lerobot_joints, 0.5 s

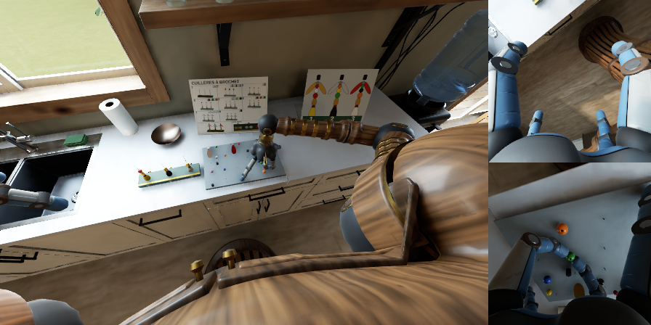R joints 65 70 -107 123 64 -87 36, 521 -253 11, 0 0 -100, 90 44 0, 14, tips 0 -16 162, 144 0 159, 0 17 162, -145 0 159. L joints 100 101 -39 144 -40 107 -24, 265 360 484, 0 0 -100, 15 -99 0, 195, tips 0 110 179, 110 0 179, 0 -110 179, -110 0 179. Torso joints 429. Base. Camera 100 -20 750, 52 -17 -84, -30 -95 0
{"right_j1.pos": 64.8, "right_j2.pos": 70.1, "right_j3.pos": -107.3, "right_j4.pos": 123.4, "right_j5.pos": 63.8, "right_j6.pos": -87.1, "right_j7.pos": 36.0, "right_grip.pos": 7, "right_thumb_x.pos": 0.0, "right_thumb_y.pos": -16.4, "right_thumb_z.pos": 161.9, "right_index_x.pos": 144.2, "right_index_y.pos": -0.2, "right_index_z.pos": 159.2, "right_middle_x.pos": 0.1, "right_middle_y.pos": 17.4, "right_middle_z.pos": 162.0, "right_ring_x.pos": -144.5, "right_ring_y.pos": -0.1, "right_ring_z.pos": 159.0, "left_j1.pos": 99.5, "left_j2.pos": 101.4, "left_j3.pos": -38.5, "left_j4.pos": 143.8, "left_j5.pos": -39.7, "left_j6.pos": 107.0, "left_j7.pos": -23.8, "left_grip.pos": 100, "left_thumb_x.pos": 0.0, "left_thumb_y.pos": 109.8, "left_thumb_z.pos": 178.8, "left_index_x.pos": 109.8, "left_index_y.pos": 0.0, "left_index_z.pos": 178.8, "left_middle_x.pos": 0.0, "left_middle_y.pos": -109.8, "left_middle_z.pos": 178.8, "left_ring_x.pos": -109.8, "left_ring_y.pos": 0.0, "left_ring_z.pos": 178.8, "t1.pos": 428.5, "forward.pos": 0.0, "left.pos": 0.0, "turn_left.pos": 0.0}

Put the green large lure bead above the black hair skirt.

{"right_j1.pos": 64.8, "right_j2.pos": 70.7, "right_j3.pos": -106.1, "right_j4.pos": 124.3, "right_j5.pos": 64.9, "right_j6.pos": -88.1, "right_j7.pos": 36.4, "right_grip.pos": 0, "right_thumb_x.pos": 0.0, "right_thumb_y.pos": -14.2, "right_thumb_z.pos": 160.0, "right_index_x.pos": 128.8, "right_index_y.pos": -0.2, "right_index_z.pos": 170.0, "right_middle_x.pos": 0.1, "right_middle_y.pos": 12.6, "right_middle_z.pos": 159.1, "right_ring_x.pos": -128.2, "right_ring_y.pos": -0.1, "right_ring_z.pos": 170.5, "left_j1.pos": 99.6, "left_j2.pos": 101.4, "left_j3.pos": -38.5, "left_j4.pos": 143.8, "left_j5.pos": -39.7, "left_j6.pos": 107.0, "left_j7.pos": -23.8, "left_grip.pos": 100, "left_thumb_x.pos": 0.0, "left_thumb_y.pos": 109.8, "left_thumb_z.pos": 178.8, "left_index_x.pos": 109.9, "left_index_y.pos": 0.0, "left_index_z.pos": 178.8, "left_middle_x.pos": 0.0, "left_middle_y.pos": -109.9, "left_middle_z.pos": 178.8, "left_ring_x.pos": -109.8, "left_ring_y.pos": 0.0, "left_ring_z.pos": 178.8, "t1.pos": 428.6, "forward.pos": 0.0, "left.pos": 0.0, "turn_left.pos": 0.0}
